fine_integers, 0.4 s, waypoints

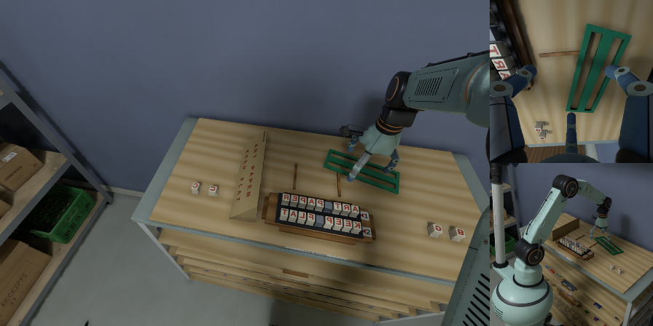R 523 -36 963, 1 -1 -100, 82 -57 2, 115, tips 0 -66 147, 57 32 147, -57 33 147. Base. Camera 48 225 1489, 61 12 -78, 20 -98 0
52316,-3579,96293,27672,14584,137,11535,0,-6637,14691,5651,3230,14712,-5673,3288,14744,0,0,0

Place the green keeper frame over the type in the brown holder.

53578,-3796,96099,28650,12658,-79,13963,0,-7922,14682,6878,3971,14697,-6883,3961,14705,2,18,0
